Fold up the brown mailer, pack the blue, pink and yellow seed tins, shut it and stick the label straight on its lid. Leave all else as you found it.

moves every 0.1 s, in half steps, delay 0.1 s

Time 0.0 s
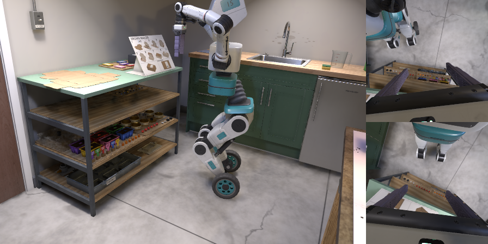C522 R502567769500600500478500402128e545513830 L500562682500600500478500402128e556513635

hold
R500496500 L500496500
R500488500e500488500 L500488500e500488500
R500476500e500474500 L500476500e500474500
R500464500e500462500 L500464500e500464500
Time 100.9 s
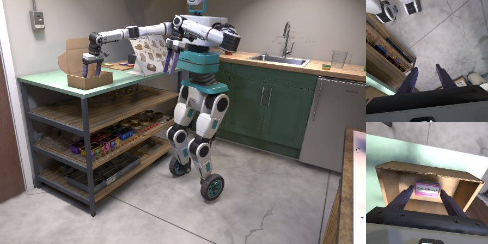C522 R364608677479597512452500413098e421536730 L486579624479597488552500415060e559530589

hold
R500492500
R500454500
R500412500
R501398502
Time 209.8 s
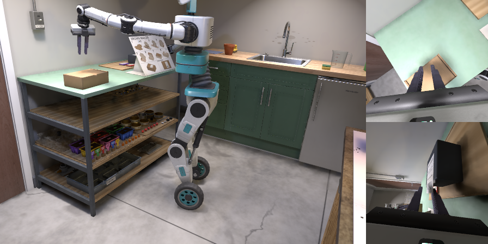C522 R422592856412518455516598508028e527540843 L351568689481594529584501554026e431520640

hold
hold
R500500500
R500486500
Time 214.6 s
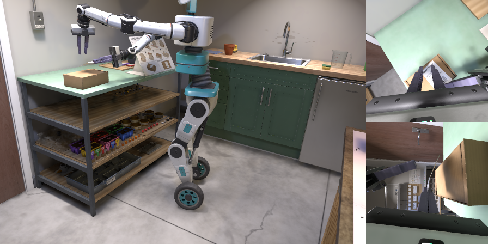C522 R371579675425510435515599498000e457538781 L351568689481594528584501554026e431520640

R497502502
hold
hold
R494512505500502500500 L497514500
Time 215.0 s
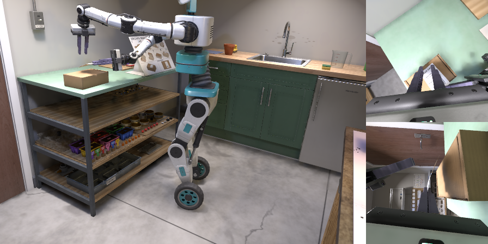C522 R370580675422506438513599494000e457545776 L351568689481594529584501554026e431520640

R483524511 L495534504500502500500
R488534507 L495552504
R502534499 L497560502
R512534493 L499564498
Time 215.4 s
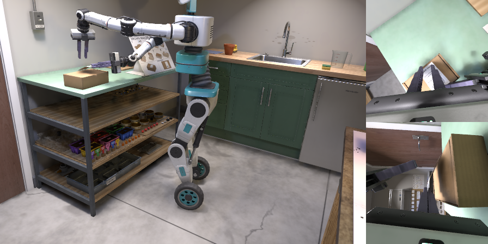C522 R368585676421506439513599494000e458549775 L350576690481594529585501553026e431523641

R511532494 L500562500
R506522498 L500544500
L500518500
L500502500
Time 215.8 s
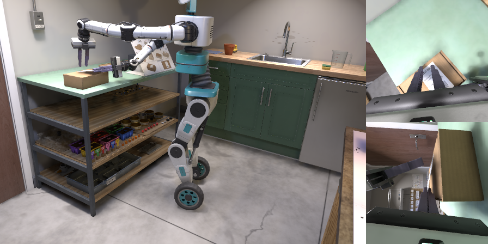C522 R370591675421506439513599494000e460553773 L350587690481594529585501553026e431530639

hold
hold
L500514500
L501530502
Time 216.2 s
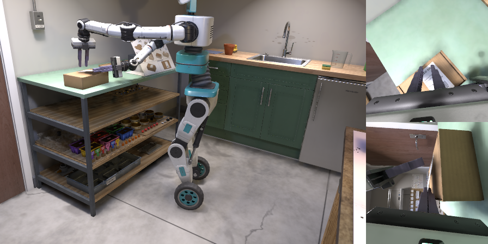C522 R370591675421506439513599494000e460553773 L350588690481594529585501553026e431530639

L500536500
L500532500
L500520500
R500500500500500500512 L500510500
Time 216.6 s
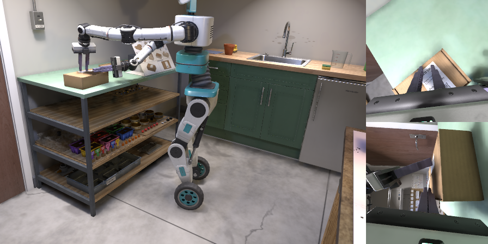C522 R370591675421506439513599494000e460553773 L350594690481594529585501553026e431533639

hold
hold
hold
hold
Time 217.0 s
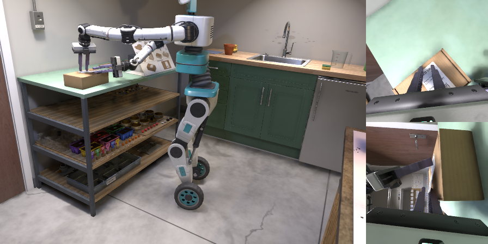C522 R370590675421506439513599494012e460553773 L350594690481594529584501553026e431533639

R515500493e497494500
R537500482e497492502
R559496488e499492518
R569490508e501490537
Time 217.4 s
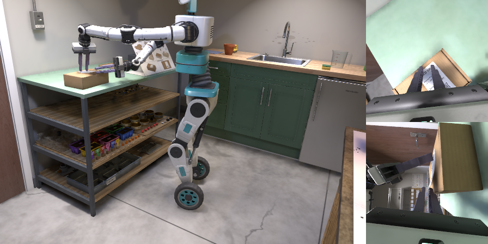C522 R376590673421506439513599494012e459552773 L350594690481594529584501553026e431533639

R578478533e505482562
R590472552500500500540e511478580
R589456540500500500540e509470568 L500502500
R576438510498500501540e501462537 L500492500
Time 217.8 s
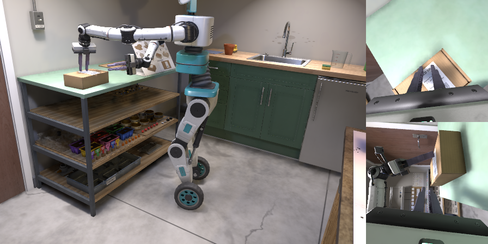C522 R394585681421507439513599494014e460549786 L350594690481594529585501553026e431533639

R549450495498498501540 L516490491
R521476494500500500540 L537492479
R503494498500500500540 L537506479
R500498497498500501540 L516518491
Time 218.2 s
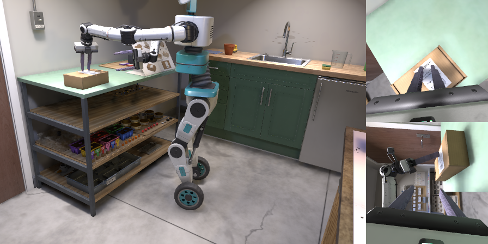C522 R403577681421507439513599494096e460543791 L355593687481594528584501554026e432533632

R498500501498500501523 L503518500
hold
L501502502
R498502501 L503492500
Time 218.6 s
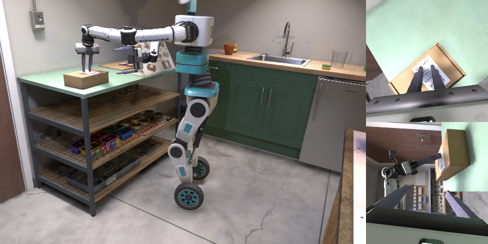C522 R403577680421506439512599494128e460543791 L356594687480594529584501554026e433534629

L518490491
L540492480
L537506479
L516518491
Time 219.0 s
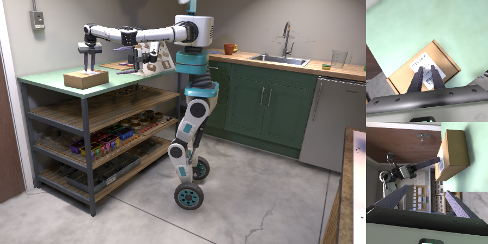C522 R403577681421506439513599494128e460543791 L361593684480594528584501554026e435534623

L503518500
hold
L501502502
L503492500
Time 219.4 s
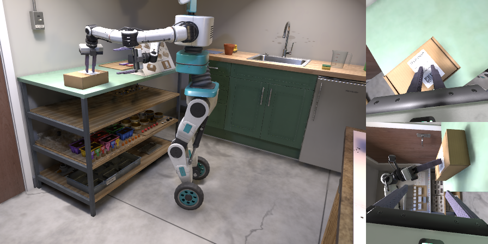C522 R403577681421506439512599494128e460543791 L362594684480594529584501554026e436535620

L518490491
L538492481
L537506479
L518518491
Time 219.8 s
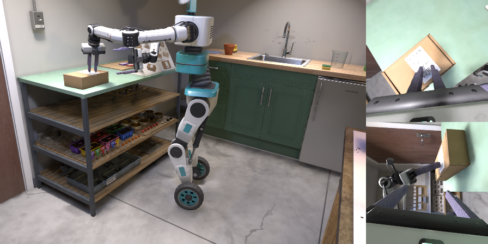C522 R403577681421506439513599494128e460544791 L368593681481594529584501554026e438535616

L503518500
L498508501499500498524
L500476500
L500430500500500497540
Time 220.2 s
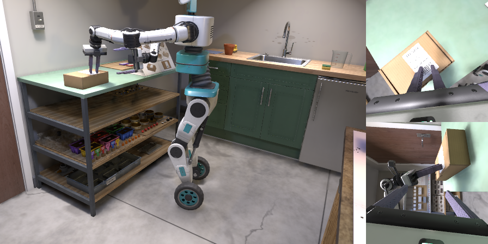C522 R403577681421506439512599494128e460543791 L369595680481594528584501554026e439536613

L500412487502500499540
L504432466500500500540
L506450452500500500540
L507456450500500500540
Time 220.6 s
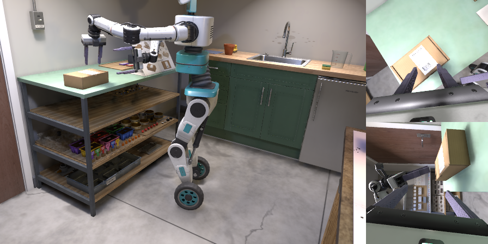C522 R403577681421506439513599494128e460543791 L369579676481594528584501554066e440530612

L504468466500500500540
L503488488500500500540
L499500498500500500533
hold
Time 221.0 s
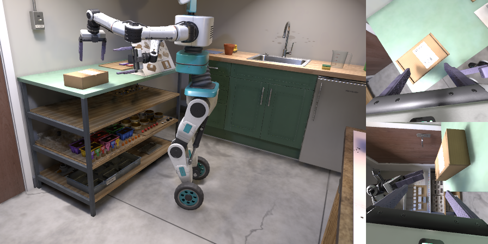C522 R403577681421506439513599494128e460543791 L370574670481594529584501554124e442527607

L500500500
hold
hold
hold
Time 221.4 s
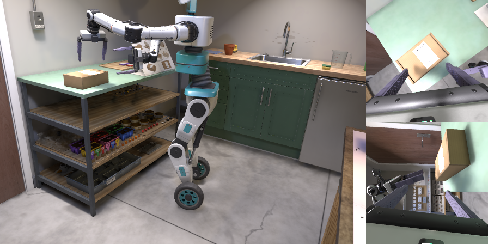C522 R403577681421506439513599494128e460543791 L370574670481594529584501554128e442528607

hold
hold
hold
hold
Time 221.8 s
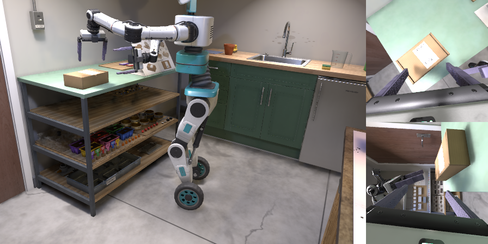C522 R403577681421506439513599494128e460543791 L370574670481594529584501554128e442528607

done
